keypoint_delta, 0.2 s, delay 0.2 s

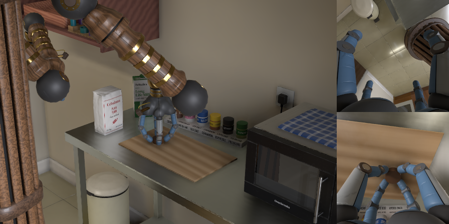R -38 960 1947, 0 100 0, -10 0 99, 41, tips 0 -29 179, 30 0 179, 0 31 179, -30 0 179. L -514 825 2089, 0 100 0, 86 0 -52, 195, tips 0 110 179, 110 0 179, 0 -110 179, -110 0 179. Camera 988, 0 40 92, 100 0 0

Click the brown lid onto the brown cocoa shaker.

R500500500498501519502501481t500519488i469500481m500470482r530500481 L500500500500500500500500500
